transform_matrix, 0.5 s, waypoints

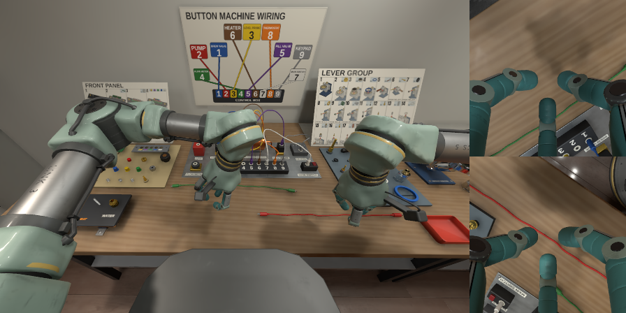R 328 -308 151, 0 -29 -96, 0 96 -29, 24, tips 0 -20 146, 17 10 146, -17 10 147. L 377 61 140, 1 29 -96, 1 96 29, 23, tips 0 19 146, 17 -10 146, -17 -10 146. Base. Head 0 42. Camera 107 2 549, 74 0 -68, 0 -100 0
right matrix: -1.000 0.001 -0.003 0.328 0.002 0.957 -0.291 -0.308 0.002 -0.291 -0.957 0.151; gripper: 0.024; thumb: 0.000 -0.020 0.146; index: 0.017 0.010 0.146; middle: -0.017 0.010 0.147
left matrix: -1.000 0.008 0.005 0.377 0.009 0.957 0.291 0.061 -0.003 0.291 -0.957 0.140; gripper: 0.023; thumb: 0.000 0.019 0.146; index: 0.017 -0.010 0.146; middle: -0.017 -0.010 0.146
base: 0.000 0.000 0.000
head: -0.001 0.741

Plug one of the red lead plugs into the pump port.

right matrix: -1.000 0.001 -0.004 0.332 0.002 0.958 -0.288 -0.315 0.004 -0.288 -0.958 0.148; gripper: 0.023; thumb: 0.000 -0.019 0.146; middle: -0.016 0.010 0.146
left matrix: -1.000 0.002 0.002 0.381 0.003 0.959 0.285 0.056 -0.002 0.285 -0.959 0.138; gripper: 0.024; thumb: 0.000 0.018 0.147
base: 0.028 -0.040 -0.006
head: -0.003 0.741
